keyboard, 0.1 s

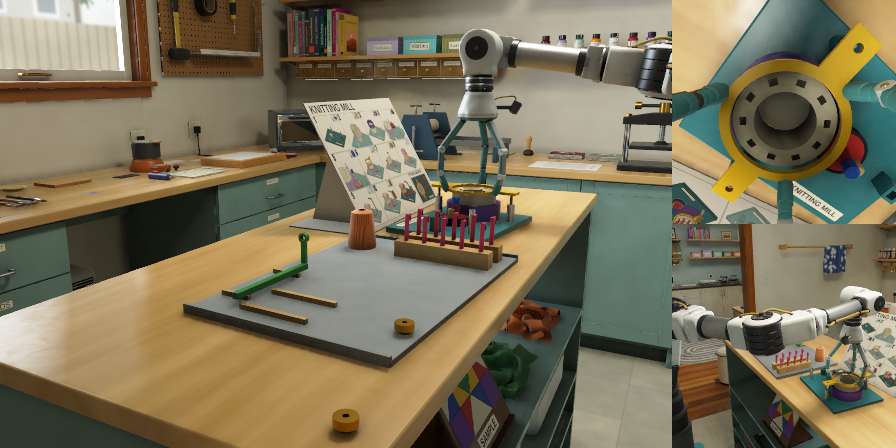R 303 228 1330, 0 100 -1, -46 -1 -89, 107, tips 0 -57 199, 52 31 199, -53 32 199. Camera 311, 0 23 97, 100 1 0

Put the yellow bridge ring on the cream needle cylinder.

> f2 x15
